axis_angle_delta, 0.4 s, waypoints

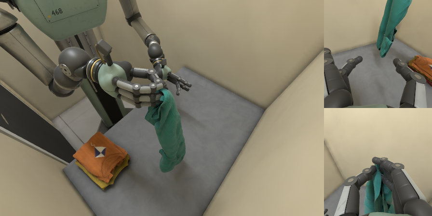R 624 -7 519, 90 44 -4, 44 -90 1, 0, tips 0 -11 144, 23 -4 145, 0 6 149, -23 0 145. L 475 158 245, 86 -40 -31, -42 -91 0, 74, tips 0 47 145, 23 -102 129, 0 -45 147, -23 -103 129. Base. Camera 808 -147 785, -44 36 -82, 65 76 -2

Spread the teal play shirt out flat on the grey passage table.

right position: 2.6 0.0 0.1; rotation: 0.15 -0.08 -0.99 2.4; thumb: 0.0 0.5 -0.1; index: 0.0 0.0 0.1; middle: 0.0 -1.0 -0.4; ring: 0.0 0.0 0.0
left position: 1.9 -1.5 -1.3; rotation: -0.15 -0.33 0.93 3.7; gripper: 7.5; thumb: 0.0 0.0 0.0; index: 0.0 0.0 0.0; middle: 0.0 0.0 0.0; ring: 0.0 0.0 0.0
base: 0.0 0.0 0.0
